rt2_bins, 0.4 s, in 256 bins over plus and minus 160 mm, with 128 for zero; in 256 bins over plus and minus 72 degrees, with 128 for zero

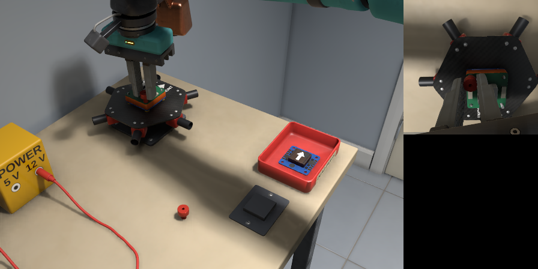R 843 -67 897, 0 0 -100, 98 19 0, 17. Camera 372 392 1329, 46 -61 -64, -81 -58 -2

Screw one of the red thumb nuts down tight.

0 128 128 128 128 128 112 255
